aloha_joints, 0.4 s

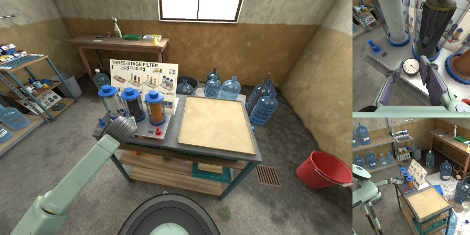R joints -93 72 83 139 139 80 -55, 699 180 89, 75 20 -63, 25 -97 -1, 41. Torso joints 584. Camera 237 -10 557, 70 -9 -70, -12 -99 0
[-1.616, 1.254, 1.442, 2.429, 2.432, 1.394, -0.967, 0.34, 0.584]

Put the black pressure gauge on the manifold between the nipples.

[-1.627, 1.237, 1.473, 2.429, 2.464, 1.379, -0.964, 0.30, 0.584]
